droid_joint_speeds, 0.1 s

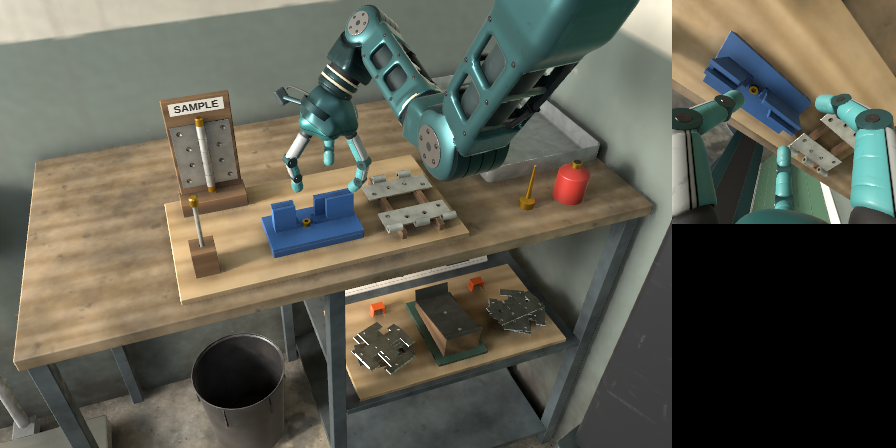R joints 12 21 83 43 -104 93, 502 -14 114, 3 2 -100, -8 -100 -3, 84, tips 0 -57 153, 41 24 153, -41 24 153. Torso joints 834. Base. Camera -194 428 698, 64 -42 -64, -56 -83 -2

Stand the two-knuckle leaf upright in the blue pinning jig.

[0.14, -0.04, 0.09, -0.02, 0.27, 0.40, 0.55, 0.000, 0.024, 0.000, -0.034, -0.017, 0.000, 0.034, -0.017, 0.000, 0.000, 0.000, 0.000, 0.00]
